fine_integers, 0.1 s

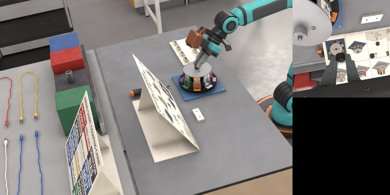R 564 203 1038, 61 27 -75, -40 92 1, 19. Camera 632 1678 2041, 10 -78 -62, -99 -3 -12
56417,20284,103750,-4885,23752,1977,1882

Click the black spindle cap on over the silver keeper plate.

55973,14114,103161,-4811,23798,1827,46
